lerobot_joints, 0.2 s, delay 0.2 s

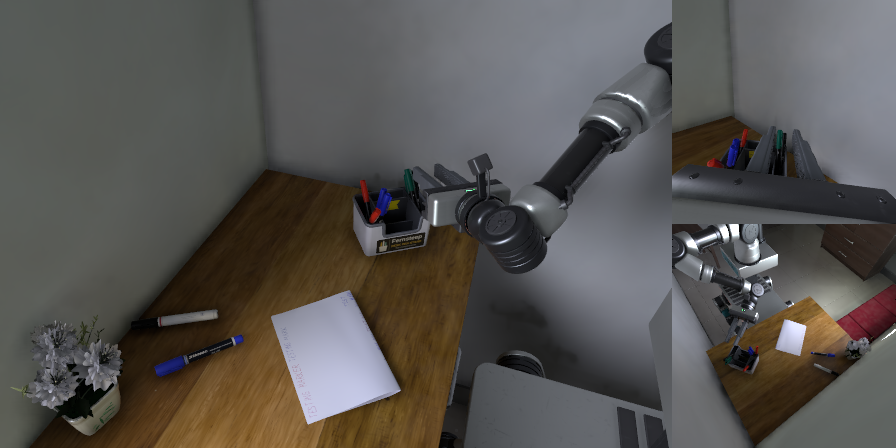R joints 81 82 56 138 3 -105 126, 434 -325 168, 55 -80 -24, -83 -56 -1, 30. Torso joints 200. Camera 343 445 670, 26 -73 -64, -94 -34 1
{"j1.pos": 81.1, "j2.pos": 81.8, "j3.pos": 55.5, "j4.pos": 138.2, "j5.pos": 3.5, "j6.pos": -104.8, "j7.pos": 125.8, "grip.pos": 24, "t1.pos": 199.5}

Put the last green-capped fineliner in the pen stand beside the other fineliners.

{"j1.pos": 81.3, "j2.pos": 80.9, "j3.pos": 57.4, "j4.pos": 140.9, "j5.pos": 5.1, "j6.pos": -107.2, "j7.pos": 125.2, "grip.pos": 24, "t1.pos": 199.5}
